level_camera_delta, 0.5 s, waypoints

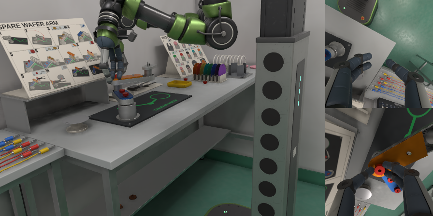R -215 240 1301, 0 100 0, 100 0 -9, 19, tips 0 -19 146, 12 17 147, -12 18 146. L -161 174 901, 0 100 1, -23 1 -97, 31, tips 0 25 145, 12 -24 146, -12 -24 146. Base. Camera 403, -2 30 95, 100 6 0

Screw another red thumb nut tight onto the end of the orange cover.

R501500500500521500482t500511496i500491497m500492497 L500500500500500500499t500500500i500500500m500499500 B500500500
